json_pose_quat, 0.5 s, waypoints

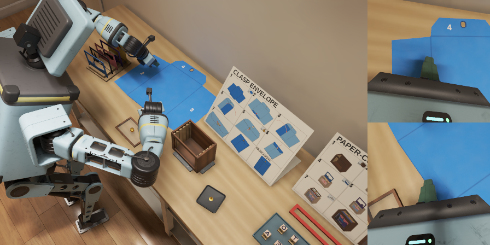R 483 -131 17, 18 60 -78, 98 -18 8, 0. L 651 96 51, 54 2 -84, 1 -100 -2, 0. Base. Camera 116 -1036 1234, 31 50 -81, 85 -53 -1
{"right": {"position": [0.483, -0.131, 0.017], "rotation": [0.181, -0.718, -0.613, -0.276], "gripper": 0.000}, "left": {"position": [0.651, 0.096, 0.051], "rotation": [0.012, -0.959, -0.002, -0.283], "gripper": 0.000}, "base": [0.000, 0.000, 0.000]}

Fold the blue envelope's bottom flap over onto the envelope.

{"right": {"position": [0.482, -0.134, 0.004], "rotation": [0.178, -0.722, -0.614, -0.263]}, "left": {"position": [0.678, 0.193, 0.047], "rotation": [0.026, -0.972, -0.046, -0.229]}}
